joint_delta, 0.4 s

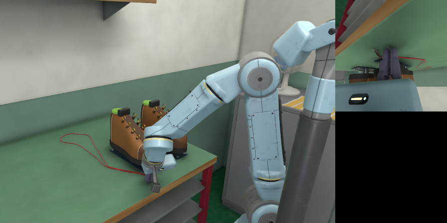R joints -41 7 -7 132 -44 39 73, 399 161 16, 36 -14 -92, 37 93 0, 4. Torso joints 339. Base. Camera -193 708 563, 64 -68 -36, -71 -70 5

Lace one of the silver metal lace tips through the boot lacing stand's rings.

R527472522534558409319496 B500500500
